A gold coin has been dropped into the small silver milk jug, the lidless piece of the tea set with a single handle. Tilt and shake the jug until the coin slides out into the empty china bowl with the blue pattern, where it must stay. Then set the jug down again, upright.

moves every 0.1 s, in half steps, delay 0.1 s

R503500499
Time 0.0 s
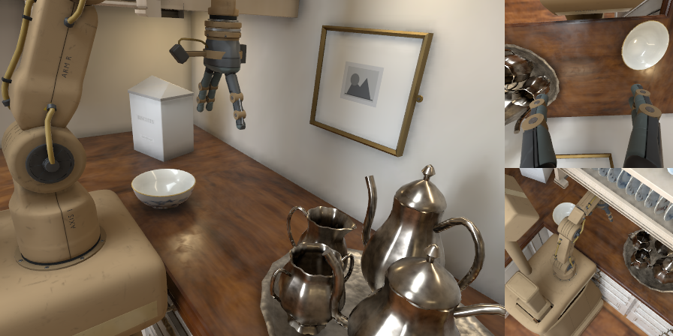C524 R489541401500600500442500581106t500437622i510562623m490562623e448492367

R507504494499510491500t500506500i500494500m500494500
R512512486498524478500t500512500i500489500m500489500
R514518482500530470500t500511500i500489500m500489500
R515518480501532466500t500509499i500490499m500490499
R517518481501532466500t500507499i500496499m500496499
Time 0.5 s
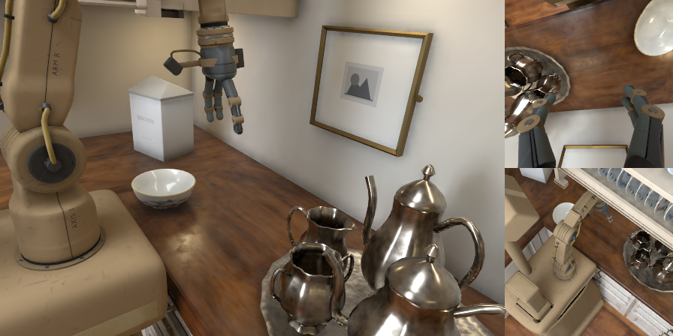C524 R491544398517598498458509590088t500448623i510551624m490551624e443490364

R517520481500530468500t500506500i500496500m500496500
R517522481502528468500t500500501
R518522482502526468500t500506502i500489501m500489501
R518522482503526471500t500500499i500497500m500497500
R518522482503524471500t500504500i500496500m500496500
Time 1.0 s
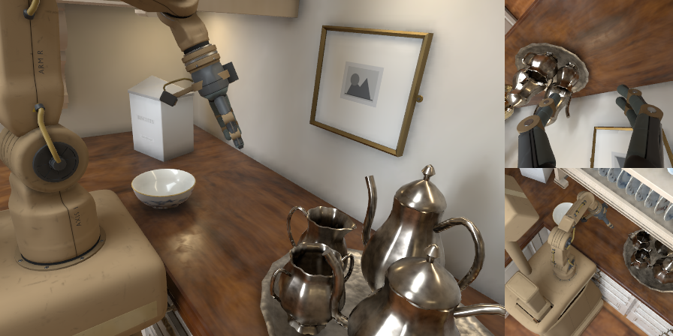C524 R495549393543590492485516597076t500454623i510544624m490544624e436489359

R518522482503522473500t500514499i500490500m500490500
R519522484503520473500t500500499i500502500m500502500
R519522484504518474500t500496499
R520524482504516476500
R523524481504516476500
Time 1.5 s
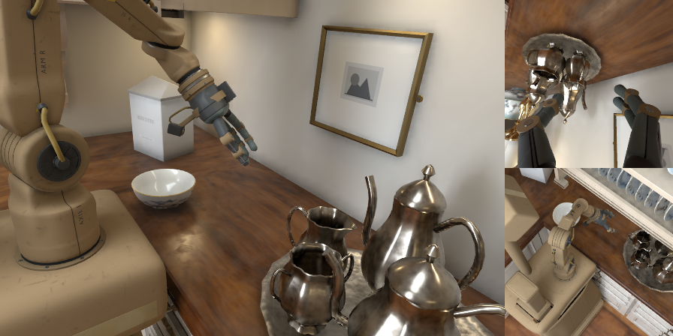C524 R500555389563576484508514599067t500459622i510540624m490540624e436489359

R524524484504516476500
R525526482502514475500
R527528481503514473500
R531530478503514473500
R536532476501514470500
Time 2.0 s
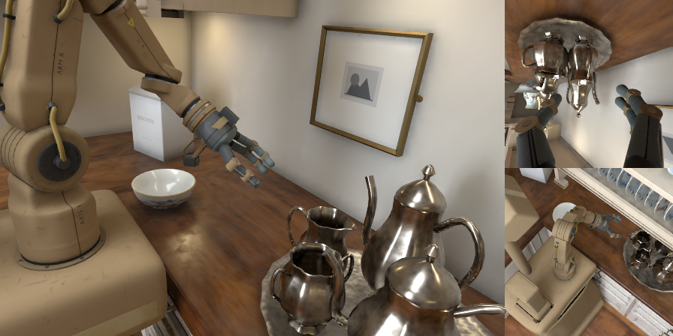C524 R508563383578558475526507596073t500455622i510543624m490543624e442490367

R540534477500512470500
R541534478501510472500
R531526482501506481500
hold
hold
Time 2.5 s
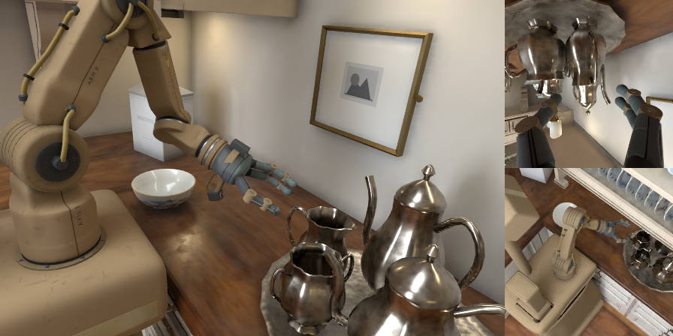C524 R517570378586540468535500594073t500455622i510543624m490543624e454498380

hold
hold
hold
R505502498
hold
R503500497
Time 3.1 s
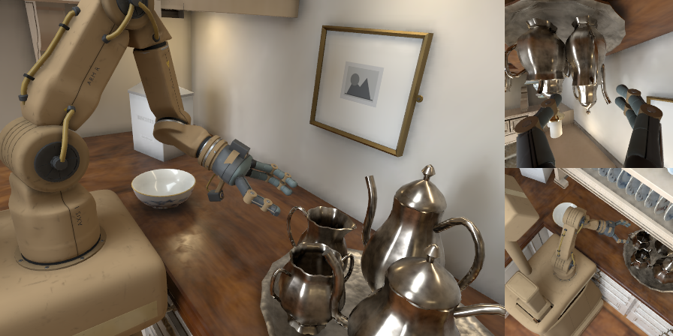C524 R517570378586539468535500594073t500455622i510543624m490543624e455499380

hold
hold
R515514495495504487500
R528528490489506474500
R538532487488506471500
R540530486488506471500
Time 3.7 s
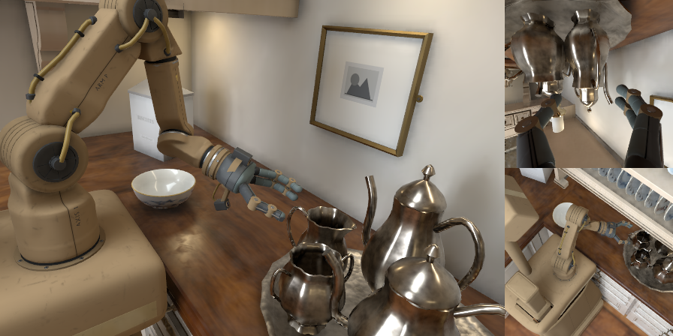C524 R520573376589530464537500593073t500455622i510543624m490543624e460505386

R541526484490504477500
R540520482492502482500
R537510483494502489500
R532504485498500495500
R524502488
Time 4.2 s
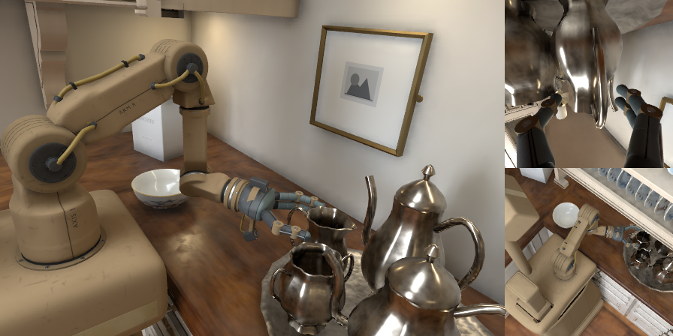C524 R530578372591508459541500591073t500455622i510543624m490543624e473521390

R517502490501500498500
R511500494
hold
hold
hold
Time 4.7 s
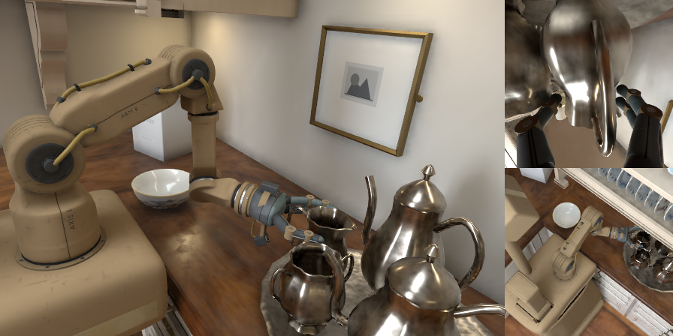C524 R534579370591507459541499591073t500455622i510543624m490543624e475522388

Rt500508500i500496499m500496499
hold
Rt500506500i500496500m500496500
Rt500497500i500499500m500495500
Rm500495500
Rm500495500
Rt500504500i500496500m500497500
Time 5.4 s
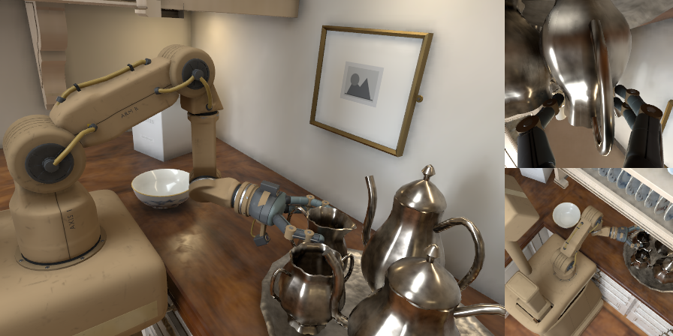C524 R534579370591507459541499591066t500458622i510540623m490537623e475522388

Rt500516499i500488500m500489499
Rt500526496i500481498m500482497
Rt500528495i500479497m500478496
R501494498t500529494i500476497m500476496
R500482500
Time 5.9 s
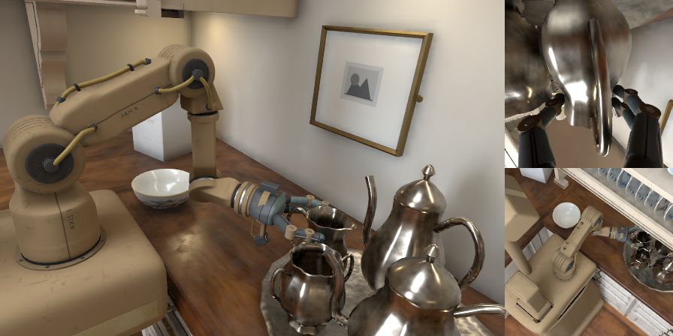C524 R534578370591507459541500591060t500462622i510538623m490535623e475522388

R495470507
R488460514500498500500i500477496
R474460522497494501500
R457468532495492502500
R442476541488490504500
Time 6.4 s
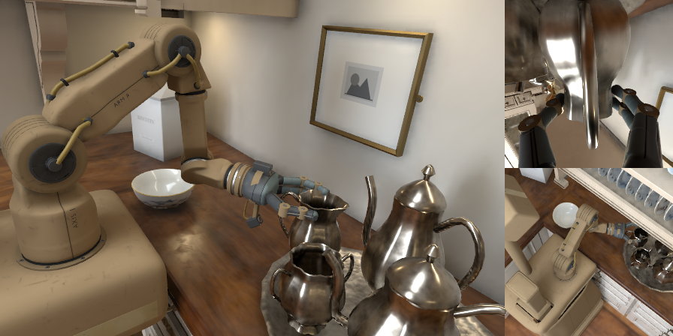C524 R529570375592508462538501592058t500463622i510536623m490533623e470514388

R431480547482488506500
R423484550477488508500
R420486553473488508500
R420490553468486509500
R421494554466486508500
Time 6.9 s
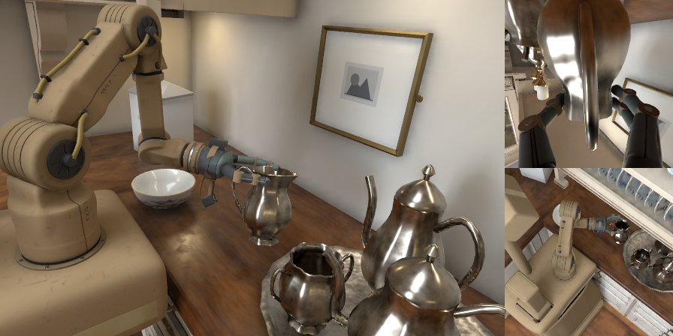C524 R509565389596507471527522594058t500463622i510536623m490533623e453509395

R421496554464486509500
R420500553461486510500
R420506553459486509500
R420510553456486508500
R420512553453486509500
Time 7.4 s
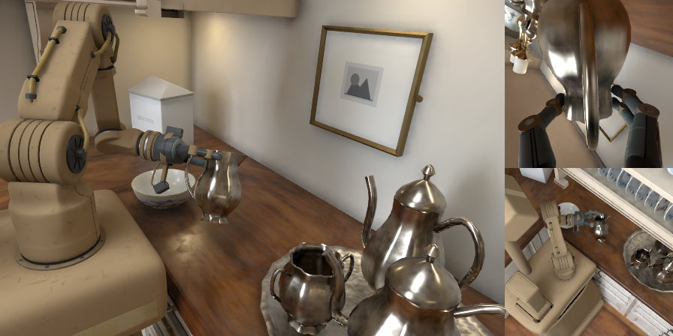C524 R486565404598507482511556582058t500463622i510536623m490533623e433509400

R420516553451486508500
R422520552449486507500
R425522551448486507500
R431522547450486505500
R439520542455488503500
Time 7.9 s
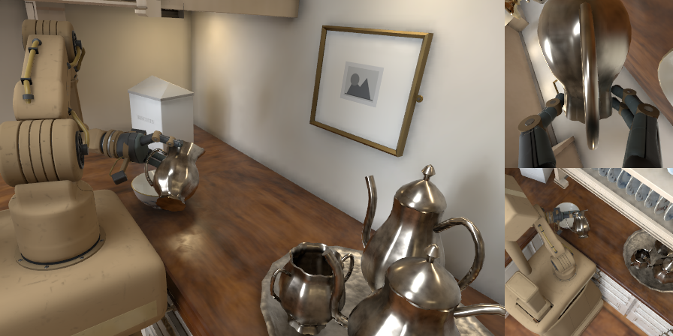C524 R464570419599507491498587549058t500463622i510536623m490533623e417516402

R449520535460490503500
R457518530467490502500
R472512521476492501500
R489506511
R499502502
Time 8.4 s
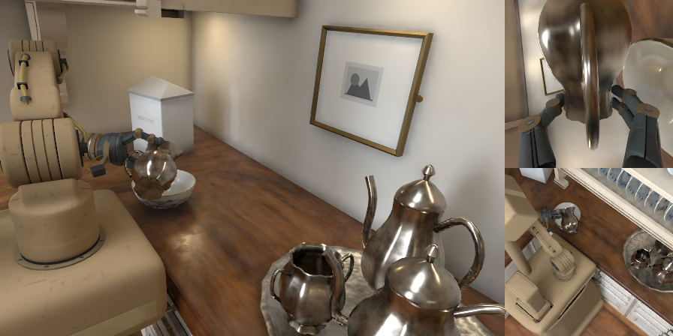C524 R452574427600507497494597522058t500463622i510536623m490533623e409525403

hold
hold
R503502499482498501500
R504504500467498502500
R504506500462498502500
R503506499462498502500
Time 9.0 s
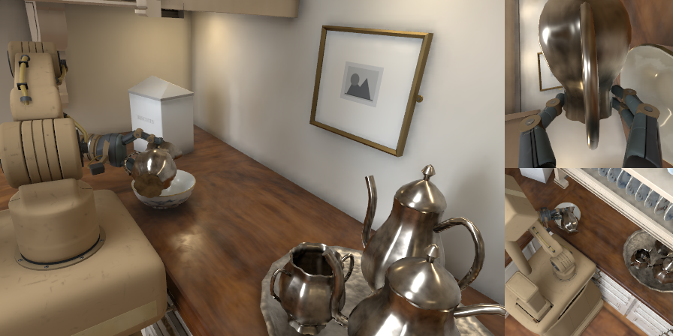C524 R452575427600507497493599510058t500463622i510536623m490534623e409525403

R503506499463498500500
R503504497463496500500
R502502490465496501500
R503500488467498502500
R504508506469498502500
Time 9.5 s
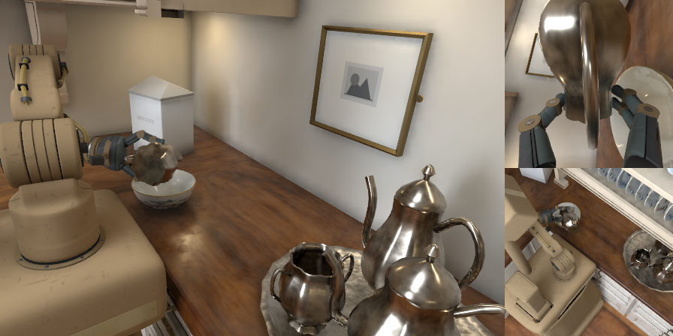C524 R452577426600507498493597476058t500463622i510536623m490534623e408526404

R504514521471500501500
R503504503474498500500
R503492482476498501500
R503500493478498502500
R502514516478498502500
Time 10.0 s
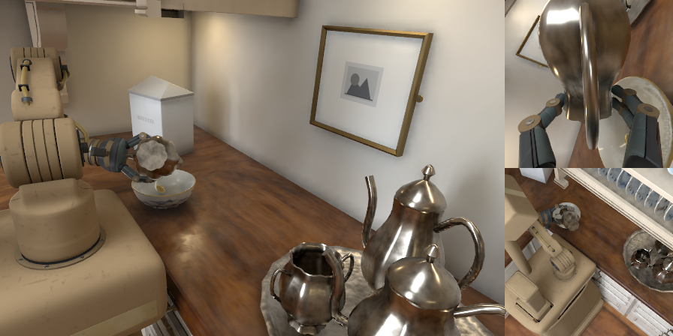C524 R452578426600507497493587451058t500463622i510536623m490534623e408527404

R502504505478498500500
R503488482482498501500
R503492486487500501500
R503504503489500500500
R501508507
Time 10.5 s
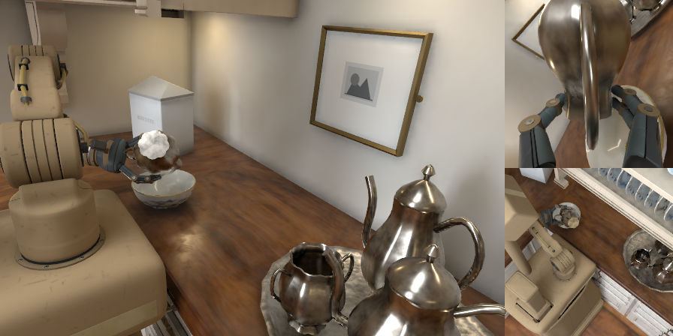C524 R452578426600507498493577437058t500463622i510536623m490534623e408527404

hold
hold
hold
R510490496524502499500
R517482490550504499500
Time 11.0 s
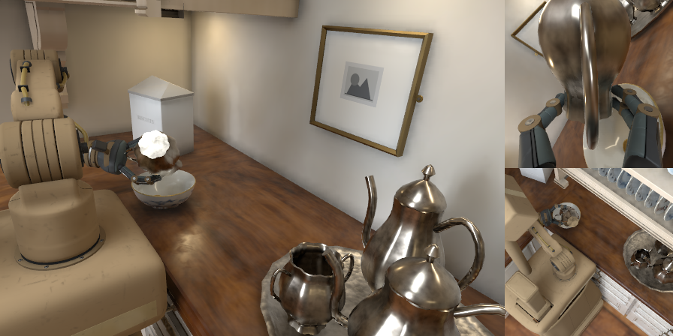C524 R451579427600507497493576435058t500463622i510536623m490534623e408529404

R523480486561506499500
R527480483562508497500
R530480480562508497500
R533480477562508497500
R541478474560510497500
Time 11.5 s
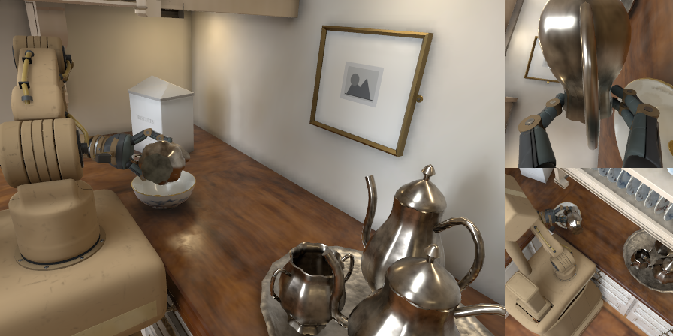C524 R457574423600507496492598484058t500463622i510536623m490534623e412522403

R544478471560510497500
R550480469561512495500
R556480465559514494500
R562480461559514494500
R566482456560514492500
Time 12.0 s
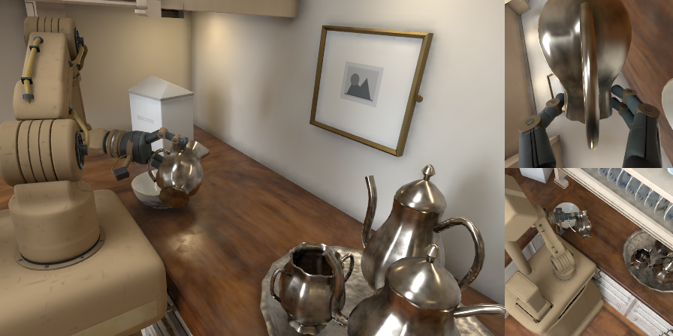C524 R470568415599507490498591541058t500463622i510536623m490534623e420514402

R574484452560514490500
R580484448558516489500
R584488444557516489500
R589492441554516490500
R592496440548516487500
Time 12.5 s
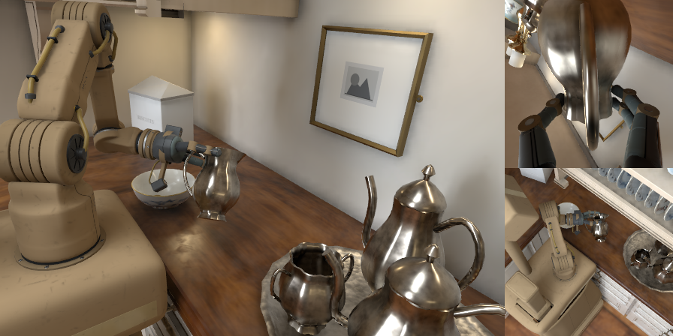C524 R490564402598507481513554583058t500463622i510536623m490533623e435508399

R590498440544516488500
R590502440539516490500
R589506441534516490500
R584510444528514490500
R576512447521512491500
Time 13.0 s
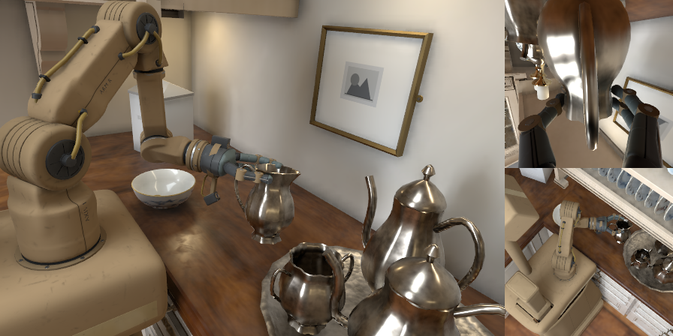C524 R514564386595507469530515594058t500463622i510536623m490533623e455508393

R567514454516510493500
R558518459510510496500
R547524465505508498500
R535530473503504499500
R520532482500502500500
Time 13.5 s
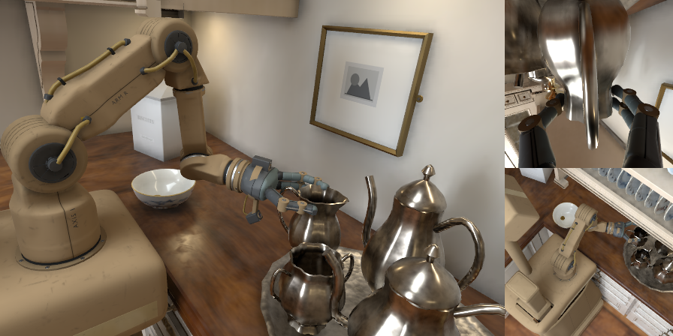C524 R530568374592507461540501592058t500463622i510536623m490533623e470514387

R511532489
R504524495
R502516496
R501508498
hold
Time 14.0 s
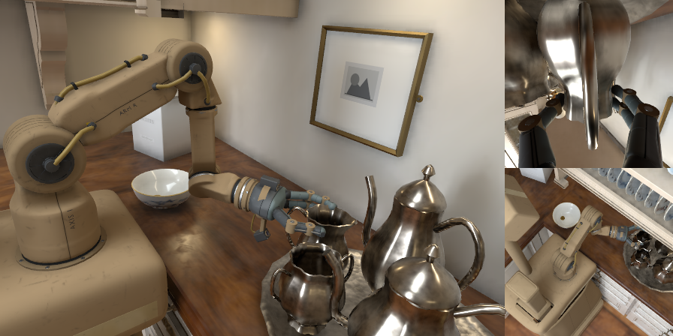C524 R534576371591506459541500591058t500463622i510536623m490533623e475520388

R503500499
R503500499502500501500
hold
hold
R501500498t500521496i500484497m500483497
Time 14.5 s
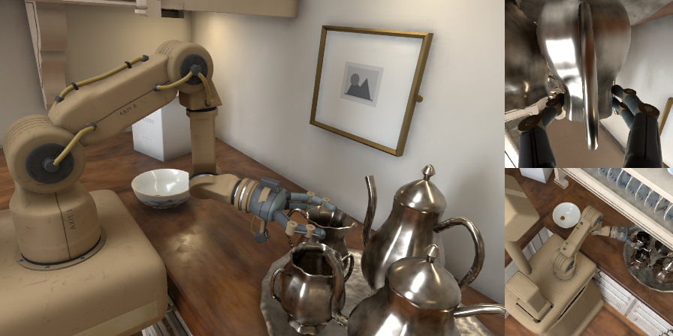C524 R534577371591507459541500591058t500462622i510536623m490534623e475520387

Rt500507500i500494500m500494500
Rt500499500i500501500m500501500
Rt500499500i500501500m500501500
Rt500499500i500502500m500502500
Rt500498500i500502500m500502500
Rt500495500i500505500m500507500
Rt500495500i500506500m500508500
Ri500504500
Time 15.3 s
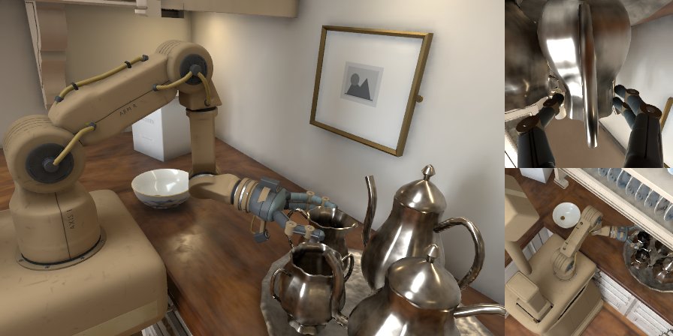C524 R534577371591507459541500591069t500457622i510541623m490539623e475520387

Rm500503500
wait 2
R500500500
R488500504
R474498511501500503500
R463492515503500508500
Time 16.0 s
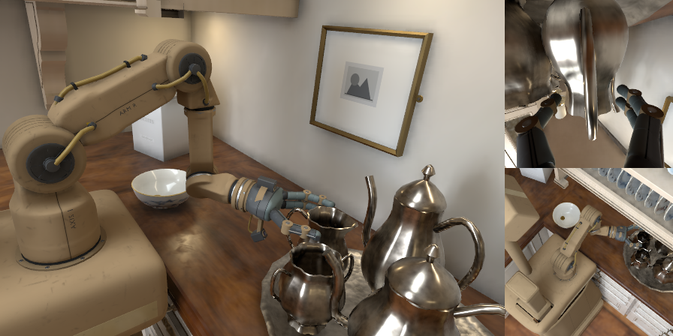C524 R532577372591507459541500591074t500455622i510544623m490544623e474520388

R457486519504502510500
R452476521508502518500
R448468522510500523500
R448464522513500527500
R453462520513502527500
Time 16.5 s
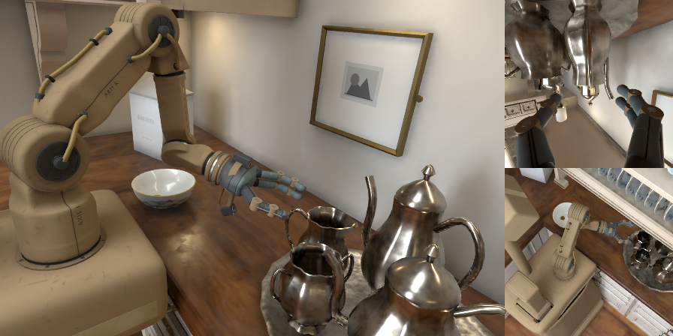C524 R518571378589524461541500591074t500455622i510544623m490544623e461508389

R460462518513502527500
R468468515512500524500
R484482508507500516500
R497494503
hold
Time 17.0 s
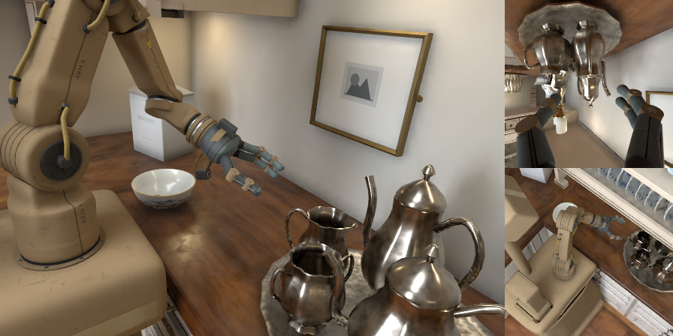C524 R509564381582544463541500591074t500455622i510544623m490544623e447495377

hold
hold
hold
hold
hold
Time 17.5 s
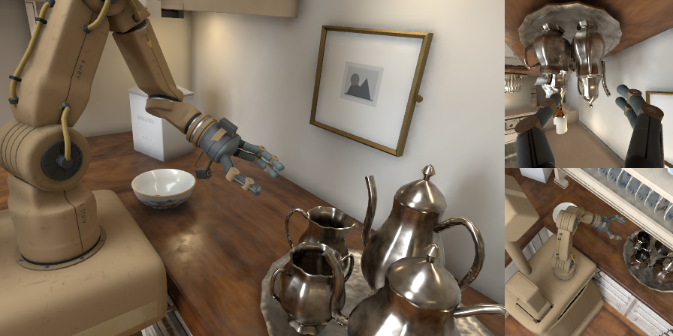C524 R509564382582544463541500591074t500455622i510544623m490544623e447494377

hold
hold
hold
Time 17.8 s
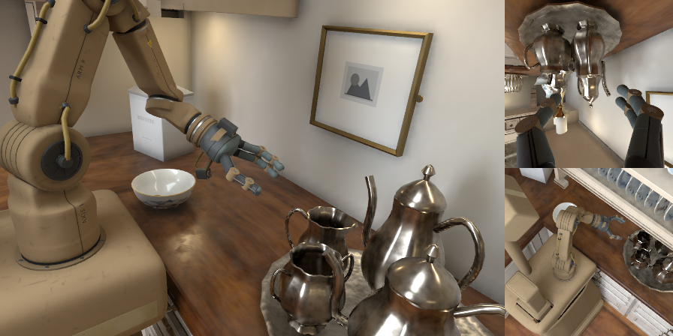C524 R510564382582544463541500591074t500455622i510544623m490544623e447494377

hold
hold
hold
hold
hold
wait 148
done
